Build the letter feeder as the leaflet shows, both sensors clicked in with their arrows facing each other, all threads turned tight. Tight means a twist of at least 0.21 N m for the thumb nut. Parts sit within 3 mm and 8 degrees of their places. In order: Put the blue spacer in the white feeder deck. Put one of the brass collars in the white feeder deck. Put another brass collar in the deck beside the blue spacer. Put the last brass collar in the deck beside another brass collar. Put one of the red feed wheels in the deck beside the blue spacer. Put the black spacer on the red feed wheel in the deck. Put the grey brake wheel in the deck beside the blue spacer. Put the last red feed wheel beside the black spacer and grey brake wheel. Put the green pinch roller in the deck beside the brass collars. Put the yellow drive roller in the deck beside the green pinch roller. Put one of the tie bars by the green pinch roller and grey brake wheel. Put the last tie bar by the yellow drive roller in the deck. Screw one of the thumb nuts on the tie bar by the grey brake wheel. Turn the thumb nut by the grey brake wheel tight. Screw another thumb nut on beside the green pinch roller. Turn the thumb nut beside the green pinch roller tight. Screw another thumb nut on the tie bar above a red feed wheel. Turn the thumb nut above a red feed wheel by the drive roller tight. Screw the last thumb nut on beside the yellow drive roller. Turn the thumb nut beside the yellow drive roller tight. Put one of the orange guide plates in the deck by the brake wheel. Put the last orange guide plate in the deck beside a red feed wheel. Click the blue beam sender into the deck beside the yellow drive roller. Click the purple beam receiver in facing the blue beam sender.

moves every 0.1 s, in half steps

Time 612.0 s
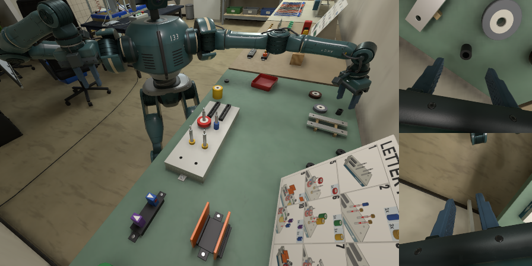C545 R402583396501600501597499523033e335555415 L655627413521598501493500600067e582574456

hold
L499516497500500500471
L499534496
L499552496
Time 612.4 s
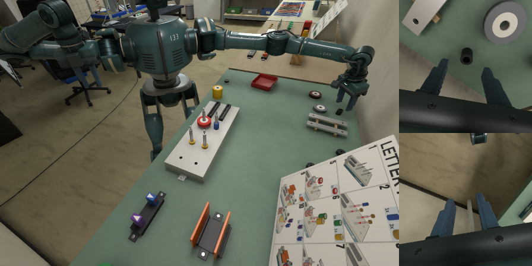C545 R402583396501600501597499523033e335555415 L654632412521598501493500600050e582575455

L501558498501500498500
L500544500
L500522500
L500506500
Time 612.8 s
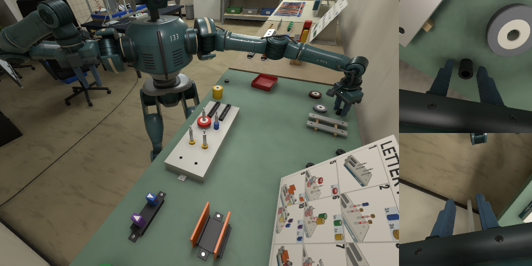C545 R402583396501600501597499523033e335555415 L654639412521598502493500600038e581579455

hold
L500502500
hold
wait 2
L500500500500500500462
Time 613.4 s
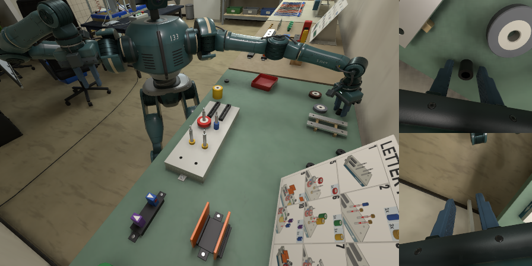C545 R402583396501600501597499523033e335555415 L654640412521598502493500600038e581579455

hold
hold
hold
hold
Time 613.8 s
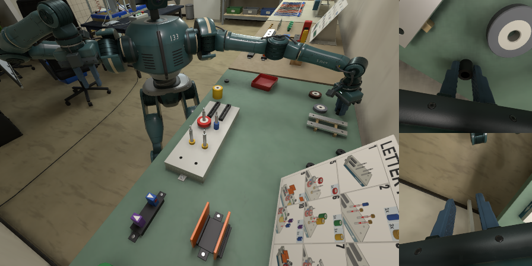C545 R402583396501600501597499523033e335555415 L654640412521598502493500600021e581579455

hold
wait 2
L496474499
L490450499502502501500
Re500500500 L472448497502504501500e515466549
